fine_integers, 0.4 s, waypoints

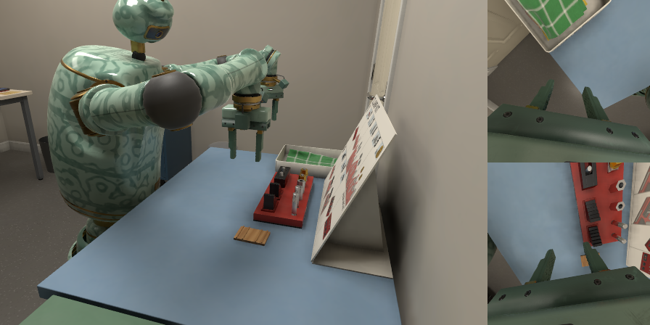R 450 -188 147, 0 0 -100, 97 -25 0, 55. L 514 236 144, 0 -1 -100, -90 -44 0, 55. Base. Camera 467 -986 430, -2 93 -36, 100 3 2
45014,-18840,14728,-24773,-19272,-51,5457,51410,23564,14429,26630,-16583,90,5534,0,0,0

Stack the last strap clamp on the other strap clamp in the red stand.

40859,-25386,15507,-24721,-19227,20,5451,51404,23555,14440,26641,-16589,88,5534,10,-19,1
